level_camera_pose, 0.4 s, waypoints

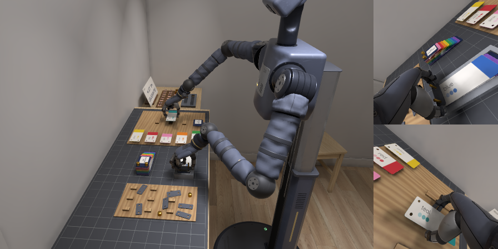R -92 749 1532, 0 100 0, -100 0 8, 55, tips 15 10 124, 24 79 125, 6 79 126, -10 41 60, -22 41 54. L -10 742 995, 0 100 -1, 100 0 -9, 55, tips 14 -10 125, 23 -80 125, 6 -80 125, -10 -42 60, -21 -40 55. Base. Camera 802, 0 47 88, 100 0 0
R477687633500600500400500508055t500500500i500500500m500500500r500500500l500500500 L497686499500600499600500491055t500500500i500500500m500500500r500500500l500500500 B500500500

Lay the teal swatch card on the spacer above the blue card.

R477686633500600500400500508040t500505500i500497500m500498500l501500501 L497688499500600499600500491040t501494500i500502500m500503500l500501500
